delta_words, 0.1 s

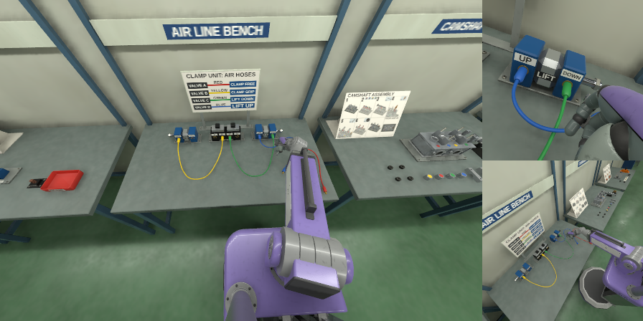R 216 777 616, -30 95 5, 16 0 99, 14, tips 17 25 104, 17 71 105, 6 36 87, -8 32 78, -18 32 70. Base. Camera 855, 0 82 57, 100 0 0

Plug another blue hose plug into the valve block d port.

R right 23 near 29 tipnear 1 ccw 19 close 1t500500501i500500499m500500500r500499499l500500500 B500500500
